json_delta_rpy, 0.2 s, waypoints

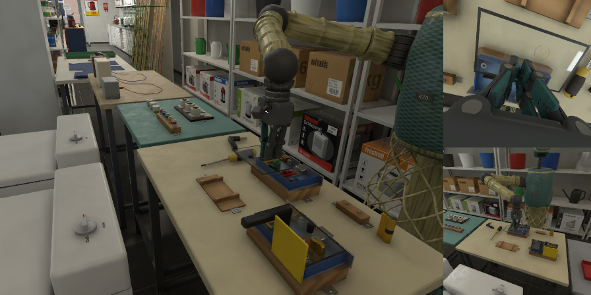R 777 -11 111, 2 0 -100, 3 -100 0, 8. Camera 1216 625 452, -38 -83 -40, -91 41 2

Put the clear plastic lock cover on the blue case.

{"arm": {"position": {"x": -56.8, "y": 7.2, "z": -2.7}, "rotation": {"roll": 0.0, "pitch": 0.7, "yaw": 0.0}, "grip": 0.00}}
